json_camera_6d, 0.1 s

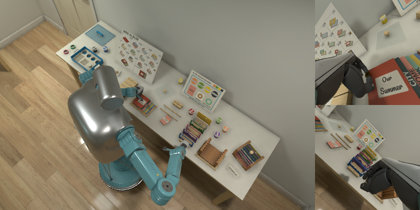R 158 290 1519, -1 49 87, 61 -69 39, 11, tips 15 33 125, 22 60 126, 4 60 125. L -138 -77 1884, 0 48 88, -38 81 -45, 4, tips 18 -33 106, 18 -60 108, 7 -43 69. Base. Camera 2438, 1 -49 -87
{"right": {"position": [0.158, 0.290, 1.519], "rotation": [-0.792, -0.538, 0.288, 0.611, -0.688, 0.392], "gripper": 0.011, "thumb": [0.015, 0.033, 0.125], "index": [0.022, 0.060, 0.126], "middle": [0.004, 0.060, 0.125]}, "left": {"position": [-0.138, -0.077, 1.884], "rotation": [0.924, 0.336, -0.181, -0.381, 0.809, -0.448], "gripper": 0.004, "thumb": [0.018, -0.033, 0.106], "index": [0.018, -0.060, 0.108], "middle": [0.007, -0.043, 0.069]}, "base": [0.000, 0.000, 0.000]}

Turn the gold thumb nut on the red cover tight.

{"right": {"position": [0.158, 0.290, 1.519], "rotation": [-0.792, -0.538, 0.289, 0.611, -0.688, 0.392], "gripper": 0.012, "thumb": [0.015, 0.033, 0.125], "index": [0.022, 0.060, 0.126], "middle": [0.004, 0.060, 0.125]}, "left": {"position": [-0.137, -0.077, 1.884], "rotation": [0.732, 0.596, -0.329, -0.681, 0.635, -0.365], "gripper": 0.000, "thumb": [0.020, -0.049, 0.097], "index": [0.022, -0.044, 0.098], "middle": [0.007, -0.043, 0.067]}, "base": [0.000, 0.000, 0.000]}
